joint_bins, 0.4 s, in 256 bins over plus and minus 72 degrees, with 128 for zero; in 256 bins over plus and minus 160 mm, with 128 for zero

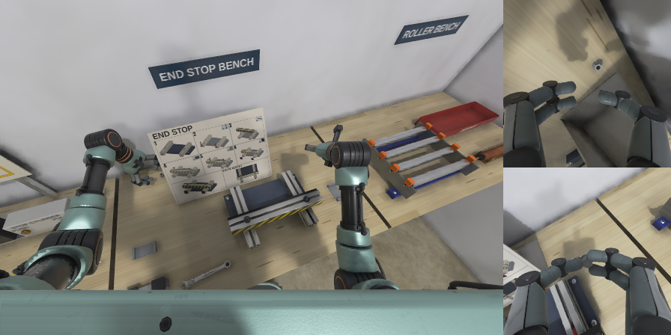R joints 8 2 115 0 -79 101, 590 -250 1036, 70 -2 -72, -14 -98 -11, 6, tips 0 -14 130, 12 8 130, -12 9 131. L joints 24 28 73 38 -92 148, 560 402 917, 14 -20 -97, 89 -40 21, 28, tips 0 23 130, 12 -22 131, -12 -22 131. Torso joints 820. Base. Head 0 54. Camera 127 1 1572, 58 0 -81, 0 -100 0

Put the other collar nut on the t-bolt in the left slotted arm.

128 128 128 128 128 128 0 128 128 128 128 128 128 128 128 128 140 122 109 121 133 121 57 128 128 128 128 128 128 128 128 128 128 128 128 128 128 128
